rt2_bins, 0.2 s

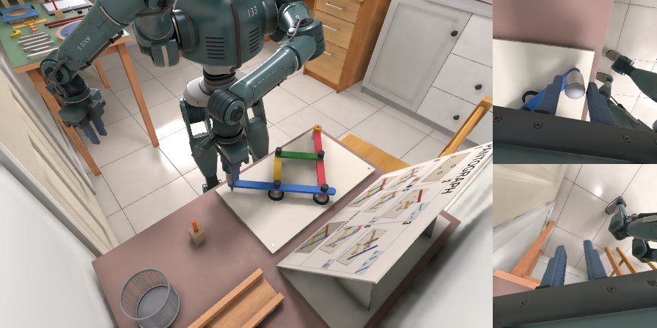R 210 -458 118, 1 0 -100, -82 57 -1, 26. L 462 -158 84, 0 0 -100, -99 -15 0, 36. Base. Camera 901 -306 634, -61 27 -75, 41 91 0

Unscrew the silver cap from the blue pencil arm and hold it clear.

0 128 128 128 128 128 128 194 128 128 128 128 128 66 171 128 128 128
